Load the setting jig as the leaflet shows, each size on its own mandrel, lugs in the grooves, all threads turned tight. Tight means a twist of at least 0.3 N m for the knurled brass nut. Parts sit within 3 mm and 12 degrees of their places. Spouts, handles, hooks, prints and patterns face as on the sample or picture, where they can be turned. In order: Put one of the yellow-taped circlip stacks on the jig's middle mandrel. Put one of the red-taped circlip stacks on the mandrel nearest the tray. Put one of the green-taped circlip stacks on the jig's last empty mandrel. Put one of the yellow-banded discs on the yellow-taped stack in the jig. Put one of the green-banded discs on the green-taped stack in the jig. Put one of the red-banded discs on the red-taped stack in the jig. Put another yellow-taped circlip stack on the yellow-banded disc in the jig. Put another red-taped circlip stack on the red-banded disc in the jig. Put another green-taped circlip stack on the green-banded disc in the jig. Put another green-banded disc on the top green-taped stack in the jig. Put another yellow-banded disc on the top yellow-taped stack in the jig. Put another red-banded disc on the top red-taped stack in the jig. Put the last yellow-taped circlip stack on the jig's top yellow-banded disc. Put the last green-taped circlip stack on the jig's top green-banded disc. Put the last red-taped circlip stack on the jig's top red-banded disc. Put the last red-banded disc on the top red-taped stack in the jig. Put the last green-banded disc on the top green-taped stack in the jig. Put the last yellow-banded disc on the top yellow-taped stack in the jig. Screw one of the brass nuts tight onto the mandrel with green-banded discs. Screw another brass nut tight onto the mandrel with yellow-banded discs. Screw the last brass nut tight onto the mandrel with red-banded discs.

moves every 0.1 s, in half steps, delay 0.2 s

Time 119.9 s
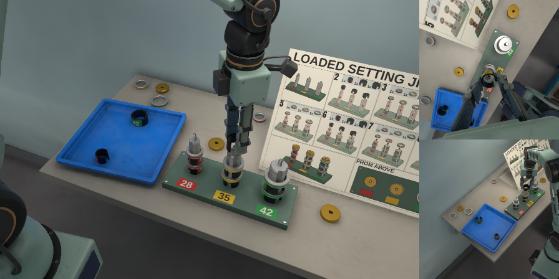C544 R513622376500600499533500406039e450505335

hold
hold
R498504499
R498508499
R498514499
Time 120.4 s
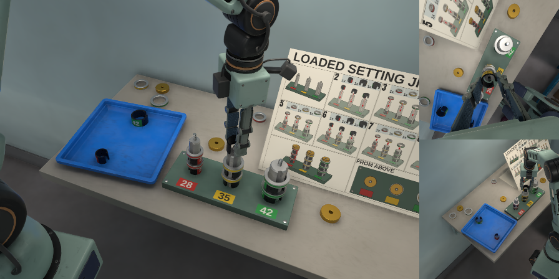C544 R514623376500600499533500406039e451505335

R500518500
R502528501
R500536500
R500532500
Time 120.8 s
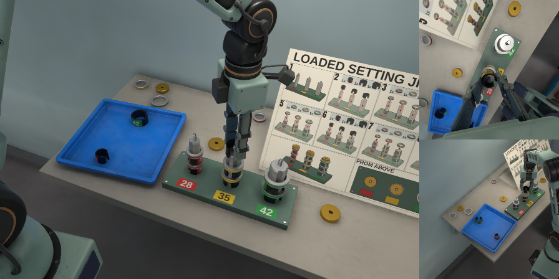C544 R513626376500600500533500406039e451506336

R500520500500500500510
R500508500
R499502502
hold
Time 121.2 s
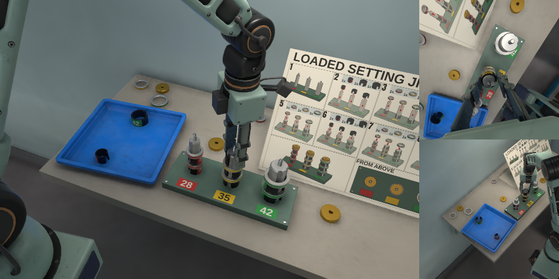C544 R513632376500600499533499406046e454508339

hold
hold
R500488500
R500472500
R498452499
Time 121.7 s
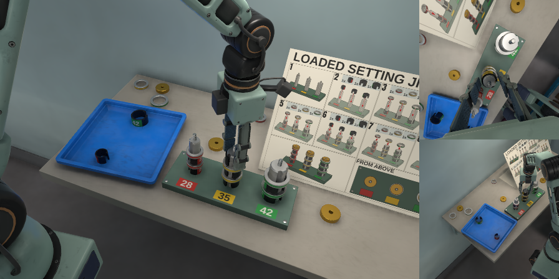C544 R513632376500600499533499406049e454508339

R495440501500498500510
R484452516500494500500
R467472532500488500500
R445490549500478500500
